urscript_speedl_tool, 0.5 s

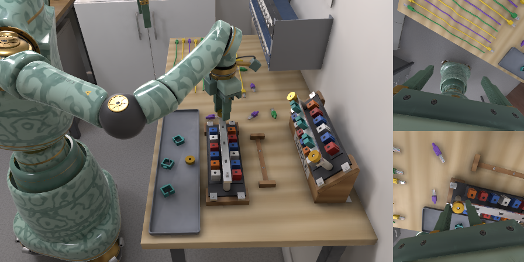R 48 542 682, 0 100 0, 44 0 -90, 32. L -183 397 1004, 0 100 0, 27 0 -96, 110. Camera 625, -3 67 75, 100 4 0

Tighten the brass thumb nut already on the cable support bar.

speedl(in_tool([0.000, -0.001, -0.001, 0.01, 0.00, -1.53]), a=5) # right
rq_move(255) # right
speedl(in_tool([0.000, 0.000, 0.000, 0.00, 0.00, 0.00]), a=5) # left
rq_move(0) # left
